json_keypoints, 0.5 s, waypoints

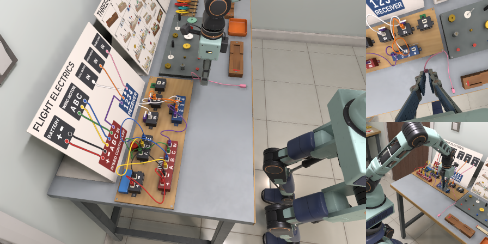R 494 -163 118, 5 0 -100, -2 -100 0, 11. Base. Camera 478 473 764, 8 -57 -82, -99 -13 -1
{"arm": {"points": [488.4, -163.3, 238.2, 494.3, -148.0, 118.3, 493.8, -178.9, 118.3]}, "base": [0.0, 0.0, 0.000]}

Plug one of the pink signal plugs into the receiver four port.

{"arm": {"points": [494.6, -140.0, 218.5, 542.6, -131.6, 108.3, 542.4, -151.7, 108.6]}, "base": [0.1, 0.0, 0.000]}
